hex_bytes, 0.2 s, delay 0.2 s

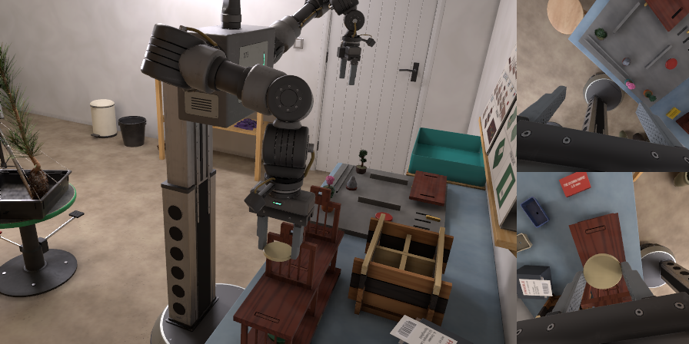R 58 457 689, 0 100 1, -91 -1 41, 57. L 347 308 1615, 0 100 0, 11 0 -99, 110. Base. Camera 732, 2 40 92, 100 -4 0

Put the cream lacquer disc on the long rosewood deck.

80A802945800800800938800800800800800800000800800800
